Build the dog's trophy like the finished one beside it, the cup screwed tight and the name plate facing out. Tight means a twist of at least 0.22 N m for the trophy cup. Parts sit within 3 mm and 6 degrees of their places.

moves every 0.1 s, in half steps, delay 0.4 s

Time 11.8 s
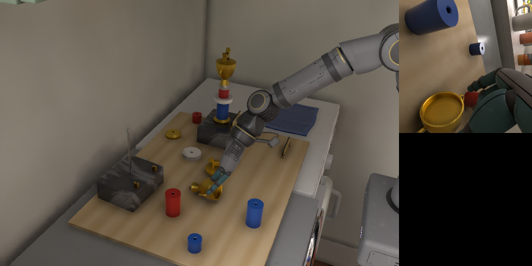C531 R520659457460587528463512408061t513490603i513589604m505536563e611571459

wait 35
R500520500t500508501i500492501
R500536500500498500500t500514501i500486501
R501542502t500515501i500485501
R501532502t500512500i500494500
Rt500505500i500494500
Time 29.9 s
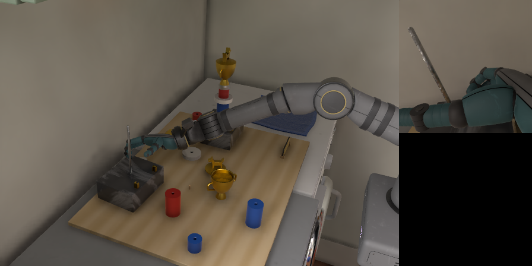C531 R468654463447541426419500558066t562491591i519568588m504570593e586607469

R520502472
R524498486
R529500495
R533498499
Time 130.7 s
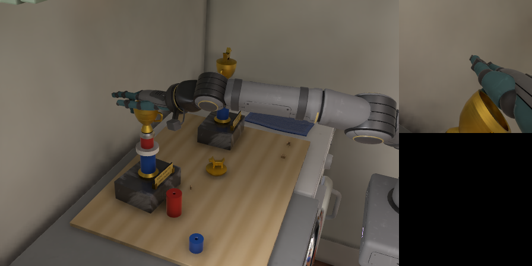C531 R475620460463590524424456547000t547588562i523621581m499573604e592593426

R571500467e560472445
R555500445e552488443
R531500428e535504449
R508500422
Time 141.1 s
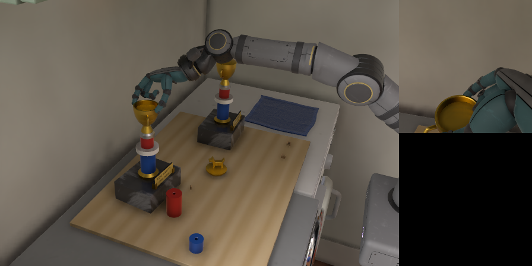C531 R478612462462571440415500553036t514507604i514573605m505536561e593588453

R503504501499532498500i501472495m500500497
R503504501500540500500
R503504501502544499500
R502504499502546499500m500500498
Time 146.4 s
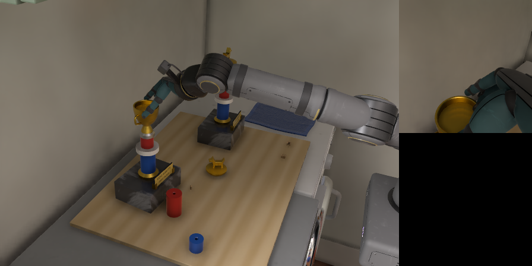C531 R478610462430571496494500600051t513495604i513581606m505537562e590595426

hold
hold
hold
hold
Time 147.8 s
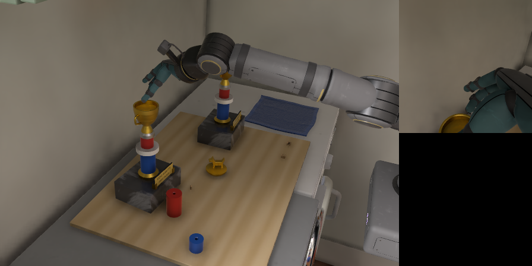C531 R478601462430571496494500600076t513491603i519585606m505573605e590587425

hold
hold
hold
hold
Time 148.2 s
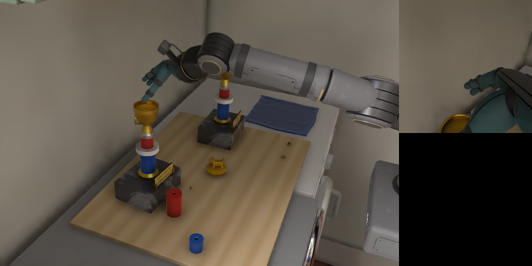C531 R478601462430571496494500600081t513490603i520589604m505590605e590587425

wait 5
R513506512499492498500t500507501i500498500m500497500
R526514520498482496500t500513501i500492501m500492500
R538522530499468494500t500516501i500488501m500488500
R543528532500458491500t500513500i500487500m500488500
R542532530499452489500t500506500i500489500m500488500
R541530528501450488500i500495500
R539528525501448488500t500511500i500498500m500496500
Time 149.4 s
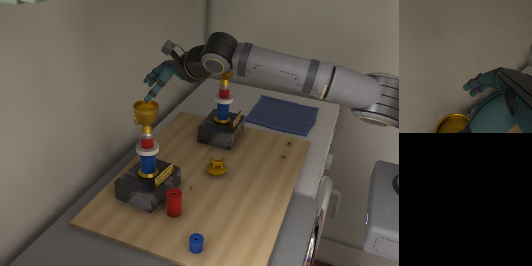C531 R481603465432572489484500599063t513504604i520579606m505580605e594582423

R536524522504448489500t500504500i500498500
R535522520504446489500t500504500m500498500
R532520520506446490500t501512498i500492499m500492499
R531518518506446490500t500499500i501500500m500499500
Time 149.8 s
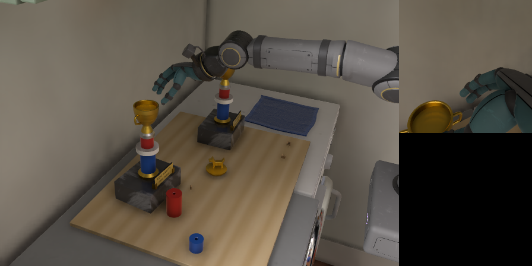C531 R487608468440576474462502592049t513509604i520571605m505571605e601570429

R530518516506448490500i500499500m500499500
R529518517507448492500
R528518515507448492500
R526518516507446492500
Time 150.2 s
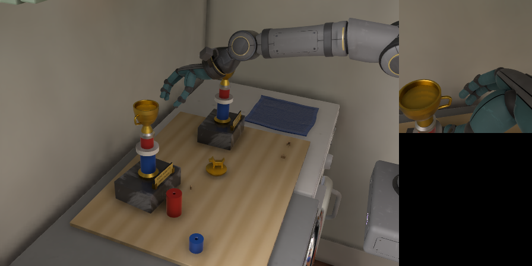C531 R493612470454580460437503578035t513518604i520566605m505566605e605564442

R526518516507446492500t500499500
R524520517510448493500
R523520515510448493500
R522520513511448495500
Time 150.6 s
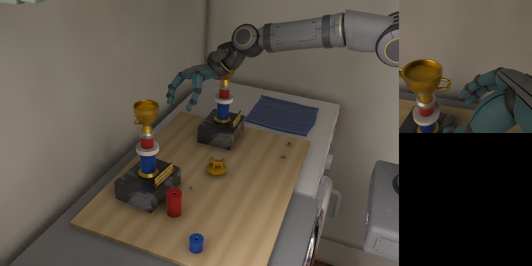C531 R498616473473584452416504555043t513512604i520567605m505567605e605564451

R522522513511448495500
R522522513511448495500
R524522512511448495500
R522522513512448496500
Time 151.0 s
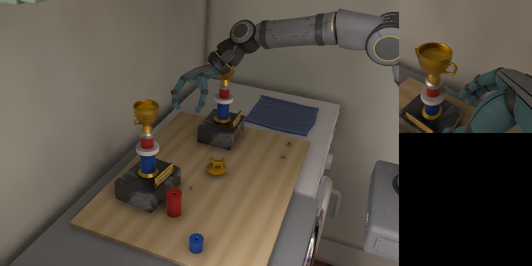C531 R502619474488587452406504532043t513512604i520567605m505567605e603567457

R522522512511448499500
R522522512511448499500
R522522512511448499500
R522524512513448500500
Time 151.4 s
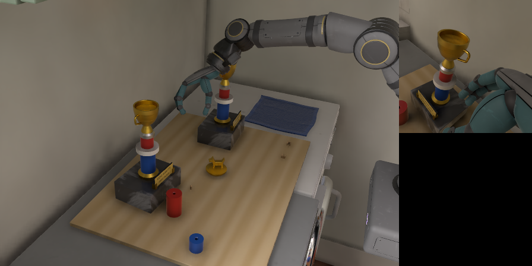C531 R506622476503590456400506505043t513512604i520567605m505567605e600571462

R521524510512448501500
R521524510513450503500
R521524510513450503500
R521526510513448504500
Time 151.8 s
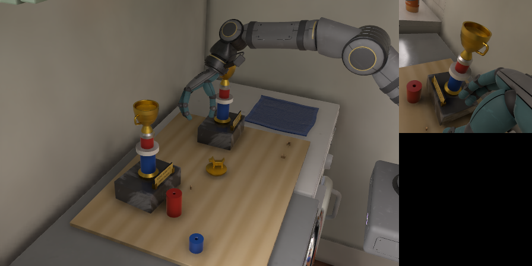C531 R510626478515592465403507477043t513512604i520567605m505567605e596577467

R521526510512448505500
R521528510512448505500
R521528510510448506500
R520528508510448506500
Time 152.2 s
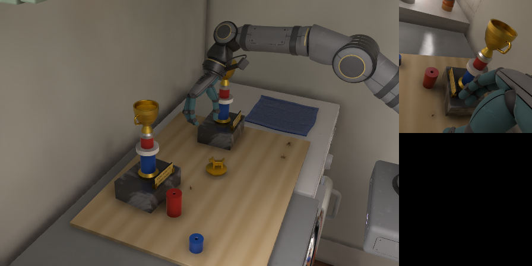C531 R513630480522595476413508452043t513512604i520567605m505567605e593583470

R518530509511450508500
R518530509509450509500
R519532511509450509500
R518534509507448510500
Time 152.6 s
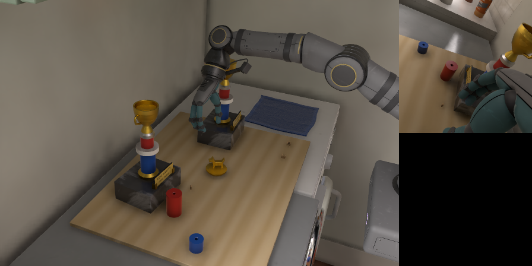C531 R516635482523597489429509430043t513512604i520567605m505567605e591590472

R518534509508448512500
R518536509508448512500
R518538509506450512500
R517542507506450512500
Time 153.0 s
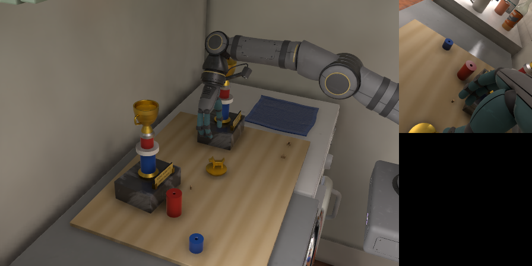C531 R519640484520598500451510414043t513512604i520567605m505567605e589595473

R515544508505450513500
R513546507505448513500
R512548505502450513500
R509550504501456511500
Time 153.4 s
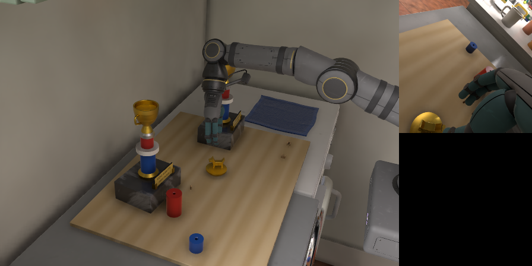C531 R521646485512599508476511404043t513512604i520567605m505567605e589597473

R505548502500466509500
R503534501501478506500
hold
hold
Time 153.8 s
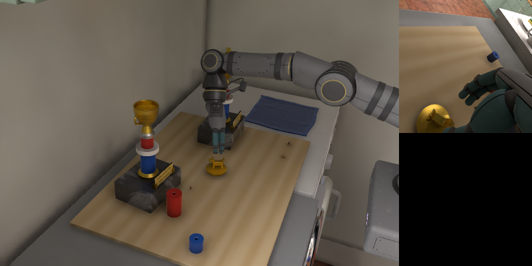C531 R522654486503599512501512401043t513512604i520567605m505567605e588600473

hold
hold
hold
hold
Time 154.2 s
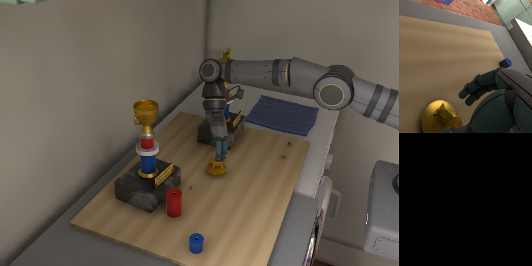C531 R522658486499599512511512401043t513512604i520567605m505567605e587601473

hold
hold
R502500499
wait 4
R501524502t500505500i500495500m500495500
R499544503
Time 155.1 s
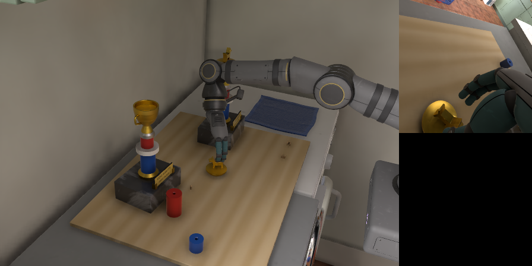C531 R523658486499599512511512401043t513512604i520567605m505567605e588601473

R499550503t500505500i500495500m500495500
R499538503t500504500i500495500m500496500
R501522502t500504500i500495500m500496500
Rt500504500i500495500m500496500
Rt500504500i500495500m500496500
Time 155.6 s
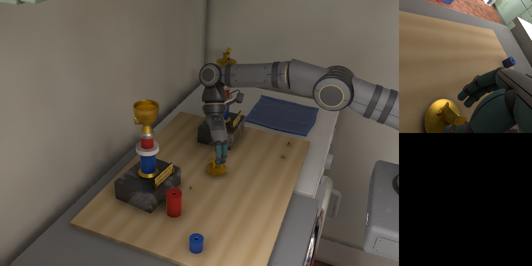C531 R522663486499599512511512401034t513516604i520562605m505562605e587603473

Rt500504500i500495500m500496500
Rt500504500i500495500m500496500
Rt500505500i500495500m500496500
Ri500495500m500496500
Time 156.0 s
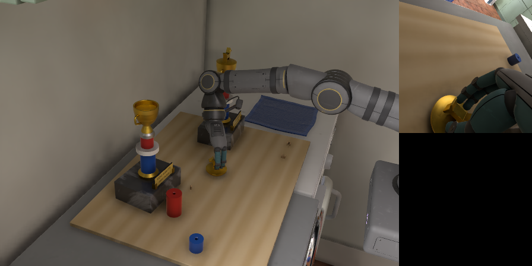C531 R522666486499599512511512401024t513520605i520556605m505557605e587604473

Rt500505500i500495500m500496500
Rt500505500i500495500m500496500
Rt499500500i500499500m500495500
Rm500497500
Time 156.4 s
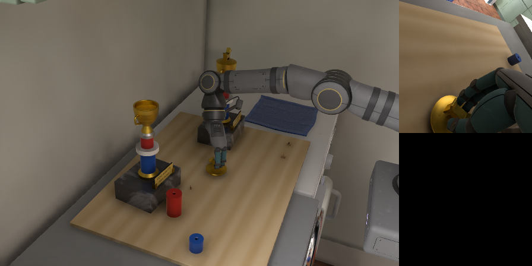C531 R522666486499599512511512401013t513526605i520550606m505552605e587604473

Rt501508498i499495499m500498499
Rt502516495i499493497m500497497
R500496500t502520493i498491496m499495496
R501482493500506500500t502518494m499494497e499476489
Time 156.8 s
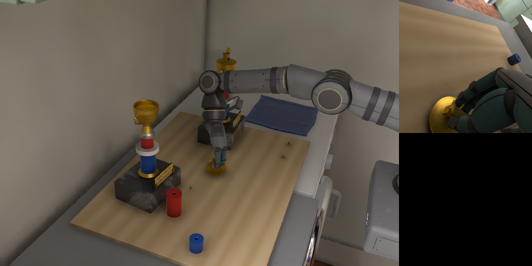C531 R523666486499599512511512401011t513525605i520548606m505549606e587604473

R504468485498514501500e504448485
R506466477498526501500t502516494i498490496e510422479
R506472472497538499500m500493497
R508484471497546499500
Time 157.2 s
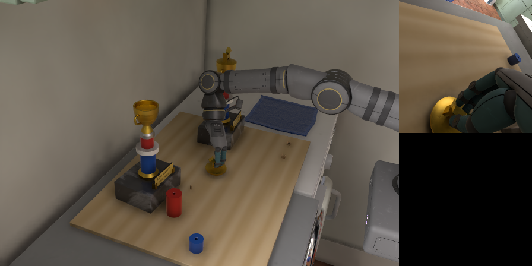C531 R522665486499599512510512401007t513529604i520548605m505549604e587604473

R507492474497552499500
R509498478498552501500
R509500482498552501500
R508502485498552501500
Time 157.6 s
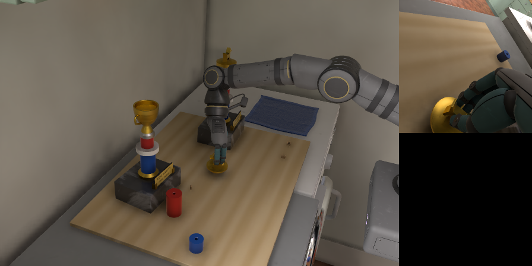C531 R523661482501599511493511401007t513529604i519548605m505549605e589592470

R508502485498552501500
R506502486498554501500
R507502487498554501500
R508504489498552501500
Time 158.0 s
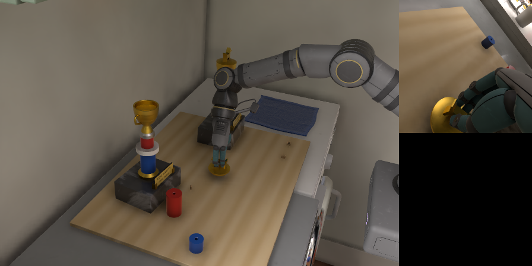C531 R524661479504599510466510407007t513529604i519548605m505549605e593582467

R510506488498552501500
R509506487499552503500
R508506485499552503500
R510508484499544503500
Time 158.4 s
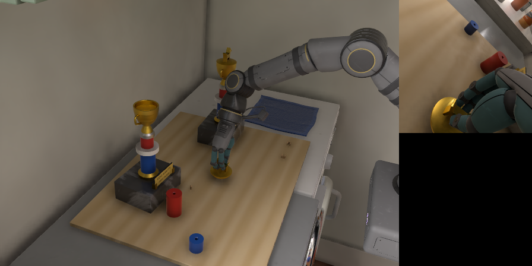C531 R526662476506600507437509423007t513529604i519548605m505549605e597575464

R510510484498536501500
R507508487500522500500
hold
hold
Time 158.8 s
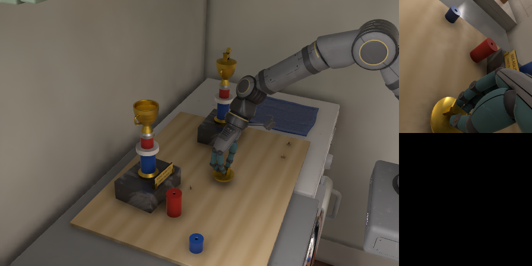C531 R527663474506600505420508440007t513529604i519548605m505549605e601570461

hold
hold
R500500500498508501500
R502502499497514504500
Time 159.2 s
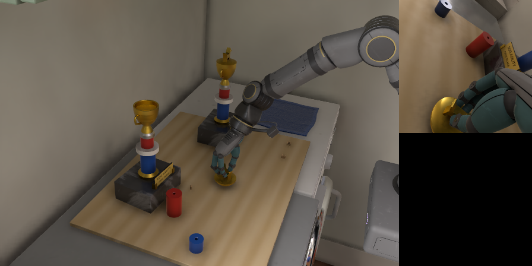C531 R528664472507600504415508448007t513529604i519548605m505549605e602568460

R502508499
R502512499
R500512500500504500500e493504495
hold
hold
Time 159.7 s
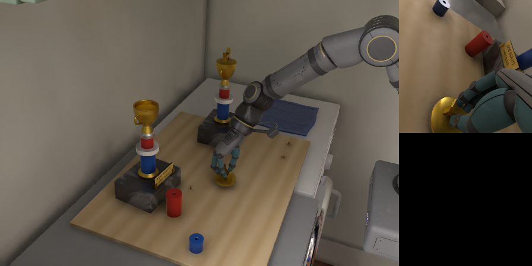C531 R528664472506600503413507452007t513529604i519548605m505549605e602568460

hold
hold
hold
hold
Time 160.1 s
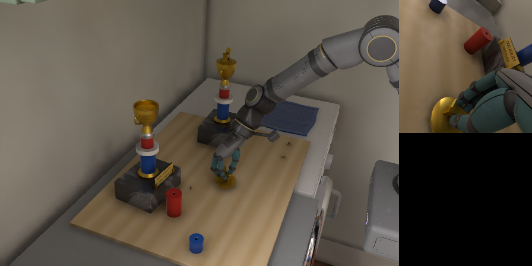C531 R528666472506600503412506454007t513529604i519548605m505549605e602568459

Rt501508498i500495499m500496499
Rt500500501i500499500m500499500
Rt500499500i500501500m500501500
Rt500499500i499502500m500502500
Rt500499499i499502499m500503499
Rt500498500i500503500m500503500
Rt500492500i500510500m500508500
Rt500487500i500514500m500513501
Rt500487500i500514500m500512501
Rm500508500
